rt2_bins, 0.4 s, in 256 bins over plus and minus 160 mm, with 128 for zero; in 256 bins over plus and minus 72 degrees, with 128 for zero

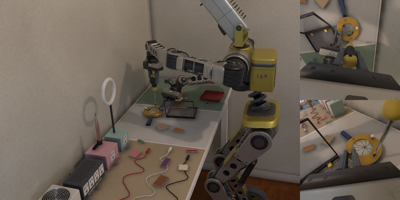R 476 -42 39, 36 79 -50, 91 -42 1, 13. L 528 -83 186, 1 0 -100, 93 -36 1, 33. Base. Camera -142 1696 949, 33 -84 -42, -94 -33 -8

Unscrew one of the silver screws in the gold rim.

0 128 128 128 128 128 128 255 129 128 127 128 129 169 255 128 128 128
